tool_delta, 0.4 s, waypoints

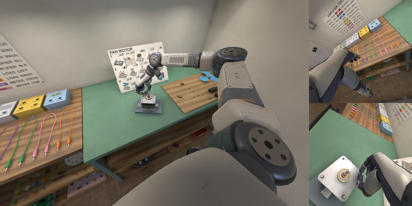R -68 448 500, 9 99 -9, -98 7 -18, 0, tips 17 35 105, 19 55 107, 6 43 66, -9 40 59, -21 40 53. L -518 224 -49, 0 100 0, 59 0 -81, 96, tips 15 12 123, 21 -106 124, 4 -106 125, -13 -107 122, -28 -104 102. Base. Camera 529, 0 73 69, 100 0 0

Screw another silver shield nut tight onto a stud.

R500499499497500564501t501508497i501492496m500501498r499501498l500501498 L500500501500500500500 B500500500
